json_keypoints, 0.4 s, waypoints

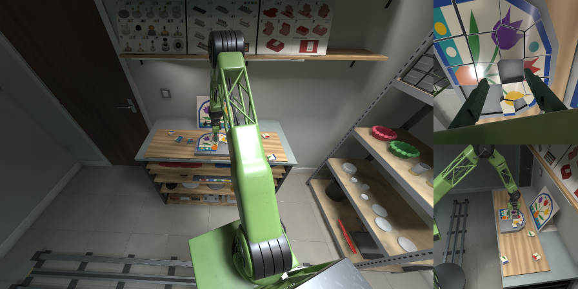R 832 -122 959, 0 0 -100, 96 -28 0, 72. Base. Camera 17 167 1740, 67 -24 -70, -34 -94 0
{"arm": {"points": [832.4, -121.3, 1079.1, 788.2, -108.8, 959.1, 876.4, -134.4, 959.1]}, "base": [0.0, 0.0, 0.000]}

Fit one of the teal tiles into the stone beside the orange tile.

{"arm": {"points": [897.5, 7.2, 1078.9, 852.0, 15.2, 959.0, 942.4, -1.3, 958.8]}, "base": [0.0, 0.1, 0.000]}
